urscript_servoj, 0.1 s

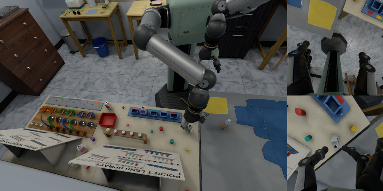R joints 107 15 -120 75 -70 22 26, 620 -123 861, -1 0 -100, -55 83 0, 36, tips 0 -28 145, 23 102 129, 0 26 146, -23 102 129. L joints 130 13 -104 124 -64 29 -66, 359 2 982, 0 0 -100, 0 -100 0, 126, tips 0 76 145, 23 -74 147, 0 -74 147, -23 -74 147. Torso joints 648. Base. Camera 932 -302 1557, -61 -6 -79, 6 99 -12
servoj([1.8666, 0.2658, -2.0942, 1.3102, -1.2133, 0.3906, 0.4539]) # right
rq_move(183) # right
set_thumb([0.000, -0.028, 0.145]) # right
set_index([0.023, 0.102, 0.129]) # right
set_middle([0.000, 0.026, 0.146]) # right
set_ring([-0.023, 0.102, 0.129]) # right
servoj([2.2603, 0.2225, -1.8079, 2.1704, -1.1137, 0.5078, -1.1563]) # left
rq_move(0) # left
set_thumb([0.000, 0.076, 0.145]) # left
set_index([0.023, -0.074, 0.147]) # left
set_middle([0.000, -0.074, 0.147]) # left
set_ring([-0.023, -0.074, 0.147]) # left
set_torso([0.648])
set_base([0.000, 0.000, 0.0000])

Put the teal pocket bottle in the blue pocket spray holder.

servoj([1.8822, 0.2546, -2.1254, 1.3115, -1.1878, 0.4135, 0.3357]) # right
set_thumb([0.000, -0.027, 0.145]) # right
servoj([2.2611, 0.2228, -1.8073, 2.1700, -1.1141, 0.5089, -1.1567]) # left
